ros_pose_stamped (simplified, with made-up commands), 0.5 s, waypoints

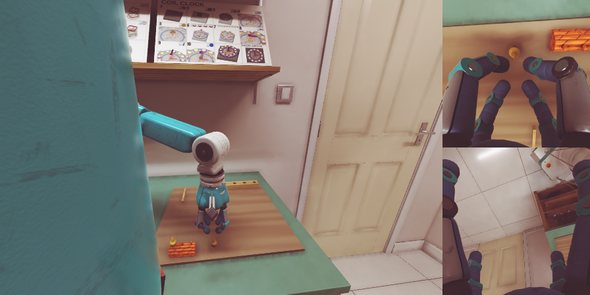R 274 -390 1393, 0 0 -100, 0 100 0, 126, tips 0 -73 123, 72 0 123, 0 72 123, -72 0 123. L 267 369 878, -1 0 -100, -95 -30 1, 24, tips 0 19 123, 19 0 123, 0 -18 123, -18 0 123. Base. Head 60 16. Camera 124 80 1185, 49 83 -28, 86 -51 0
right_pose: {position: {x: 0.2739, y: -0.3901, z: 1.3931}, orientation: {x: 0.000, y: -1.000, z: 0.000, w: 0.001}}
right_gripper: {position: 0.1261}
right_thumb: {thumb_x: 0.0000, thumb_y: -0.0726, thumb_z: 0.1232}
right_index: {index_x: 0.0724, index_y: 0.0000, index_z: 0.1233}
right_middle: {middle_x: 0.0000, middle_y: 0.0724, middle_z: 0.1233}
right_ring: {ring_x: -0.0724, ring_y: 0.0000, ring_z: 0.1233}
left_pose: {position: {x: 0.2673, y: 0.3693, z: 0.8779}, orientation: {x: 0.806, y: -0.592, z: -0.002, w: 0.004}}
left_gripper: {position: 0.0238}
left_thumb: {thumb_x: 0.0000, thumb_y: 0.0187, thumb_z: 0.1232}
left_index: {index_x: 0.0185, index_y: 0.0000, index_z: 0.1230}
left_middle: {middle_x: 0.0000, middle_y: -0.0185, middle_z: 0.1231}
left_ring: {ring_x: -0.0178, ring_y: 0.0000, ring_z: 0.1226}
base: {forward: 0.0000, left: 0.0000, turn_left: 0.000}
head: {pan: 1.038, tilt: 0.278}

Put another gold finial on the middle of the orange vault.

right_pose: {position: {x: 0.2733, y: -0.3901, z: 1.3932}, orientation: {x: 0.000, y: -1.000, z: 0.000, w: 0.000}}
right_ring: {ring_x: -0.0723, ring_y: 0.0000, ring_z: 0.1233}
left_pose: {position: {x: 0.2702, y: 0.3681, z: 0.8219}, orientation: {x: 0.810, y: -0.587, z: 0.004, w: 0.003}}
left_gripper: {position: 0.0241}
left_thumb: {thumb_x: 0.0000, thumb_y: 0.0184, thumb_z: 0.1227}
left_index: {index_x: 0.0189, index_y: 0.0000, index_z: 0.1231}
left_middle: {middle_x: 0.0000, middle_y: -0.0188, middle_z: 0.1232}
left_ring: {ring_x: -0.0188, ring_y: 0.0000, ring_z: 0.1226}
base: {forward: 0.0001, left: 0.0000, turn_left: 0.000}
head: {pan: 1.037, tilt: 0.279}
